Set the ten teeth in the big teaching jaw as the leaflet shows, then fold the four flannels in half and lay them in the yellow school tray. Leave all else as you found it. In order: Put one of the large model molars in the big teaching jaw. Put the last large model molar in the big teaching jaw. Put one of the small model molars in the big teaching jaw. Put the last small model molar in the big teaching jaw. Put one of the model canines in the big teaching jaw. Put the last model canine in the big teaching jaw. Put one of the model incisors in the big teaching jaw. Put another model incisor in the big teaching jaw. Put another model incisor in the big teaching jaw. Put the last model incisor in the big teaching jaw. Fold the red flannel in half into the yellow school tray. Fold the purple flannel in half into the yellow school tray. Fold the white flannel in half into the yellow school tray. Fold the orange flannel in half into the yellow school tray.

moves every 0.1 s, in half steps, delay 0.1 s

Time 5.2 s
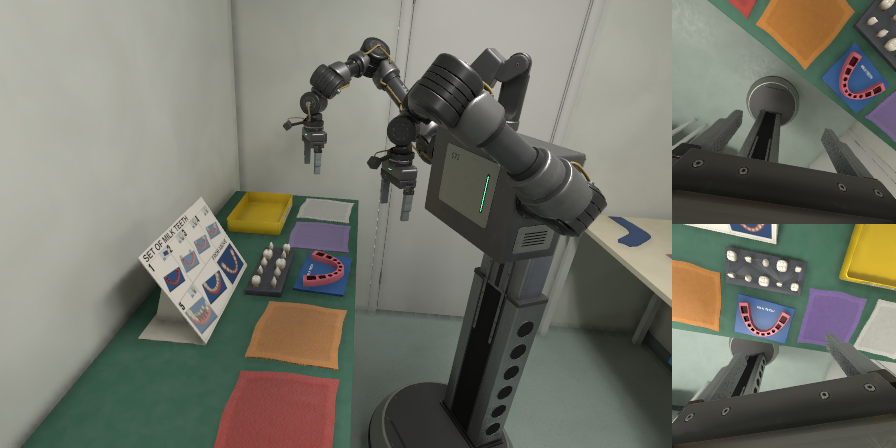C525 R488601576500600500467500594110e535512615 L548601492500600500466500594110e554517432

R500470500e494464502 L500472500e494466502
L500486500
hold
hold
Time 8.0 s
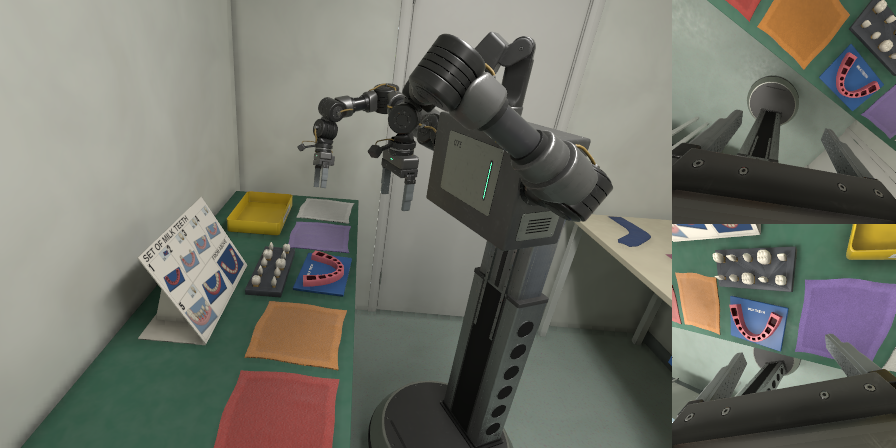C525 R494633606496594465473533591110e555550651 L548595492500600500466500594110e553511432

R496586413487468500500e445594480
R493582405491462502500e434586469
R488570399494460502500e424570456
R484556397497456505500e420550449
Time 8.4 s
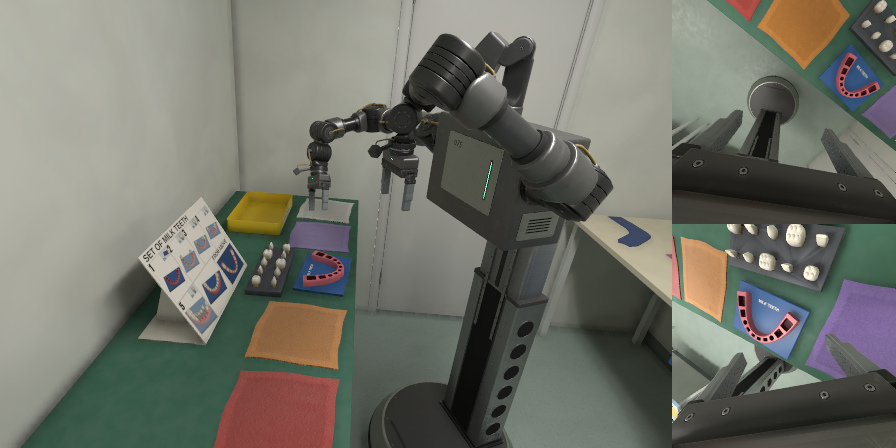C525 R494650590504590457454540580110e545569648 L548595492500600500466500594110e553510432

R484544400501454507500e417538441
R481534407503454510500e420524439
R479524417507454512500e418510433
R475516428510452512500e421494430 L502500499
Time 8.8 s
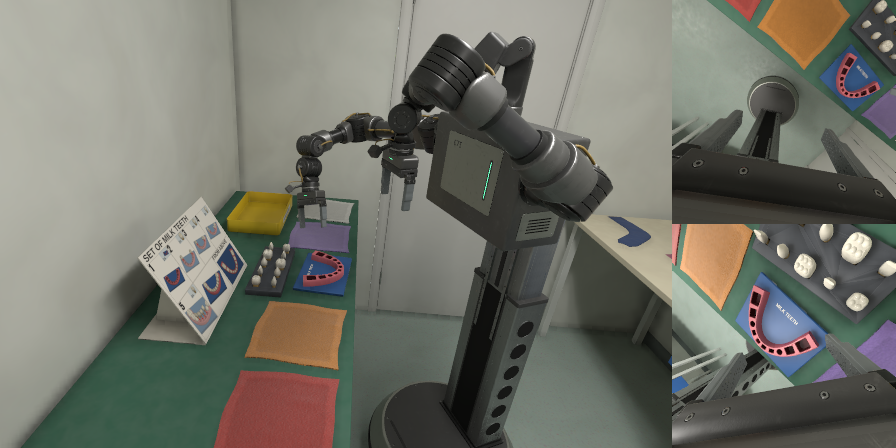C525 R490658571512591460431537562110e530577637 L548595492500600500466500594110e553510432

R471508439514454514500e425480429
R468500451515456516500e432472432
R464492462518460516500e442464434
R463486473518462516500e446458436
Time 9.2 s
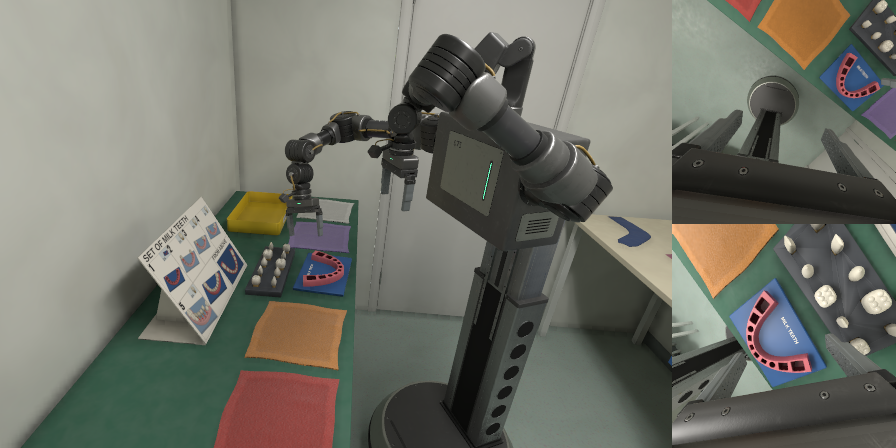C525 R485659560514595472412525541110e515575624 L548595492500600500466500594110e553511432

R462482482518466516500e452452441
R461480490518470516500e461454449
R462478495520472515500e467454450
R463476499518476513500e474456455
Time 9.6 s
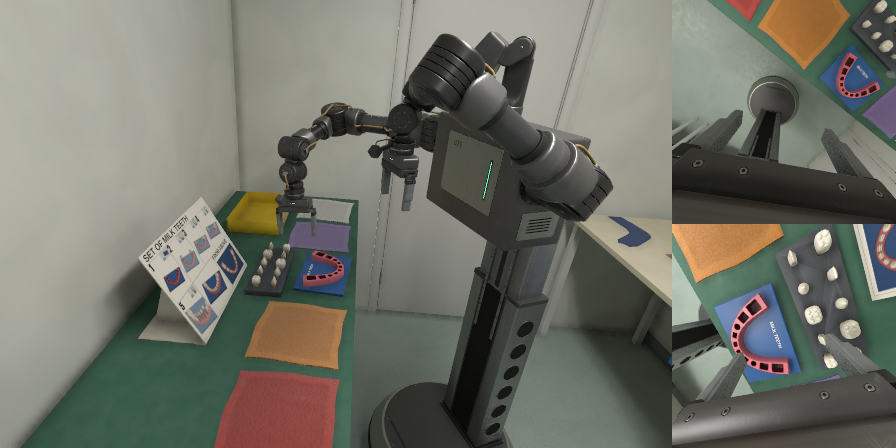C525 R477656557508599486403511523110e507566612 L548595492500600500466500594110e553510432

R466476502516480513500e481460464
R473478504513484510500e487468474
R480482504511488507500e490476478
R485486504509492505500e492482481
